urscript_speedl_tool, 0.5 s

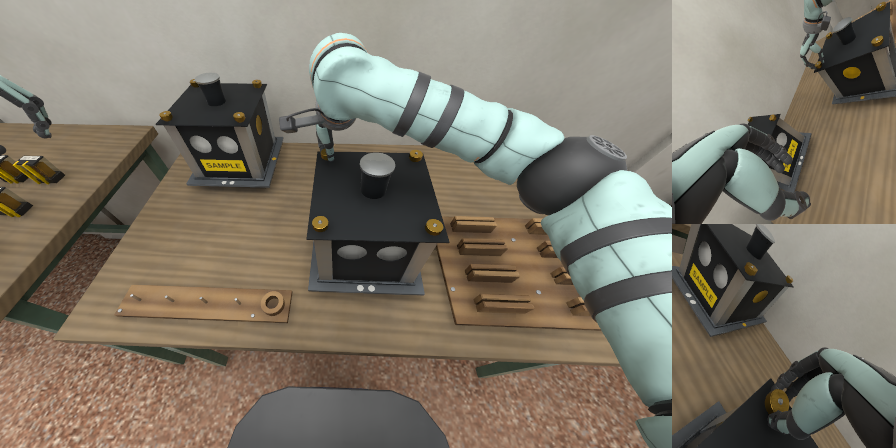R -20 305 412, 0 100 0, -17 0 99, 14, tips 6 25 104, 19 52 105, 3 52 105. L -410 178 275, 0 100 0, -60 0 -80, 34, tips 13 -16 104, 18 -63 105, 3 -63 105. Base. Head 2 42. Camera 1300, 0 80 60, 100 0 0

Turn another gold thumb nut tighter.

speedl(in_tool([-0.001, 0.001, 0.000, -0.01, 0.00, 0.60]), a=5) # right
rq_move(254) # right
set_thumb([0.006, 0.009, -0.005]) # right
set_index([0.000, -0.004, -0.002]) # right
set_middle([0.001, -0.003, -0.001]) # right
speedl(in_tool([0.000, 0.000, 0.000, 0.00, 0.00, 0.00]), a=5) # left
rq_move(148) # left
set_thumb([0.000, 0.000, 0.000]) # left
set_index([0.000, 0.000, 0.000]) # left
set_middle([0.000, 0.000, 0.000]) # left
set_base([0.000, 0.000, 0.000])
set_head([0.00, 0.00])
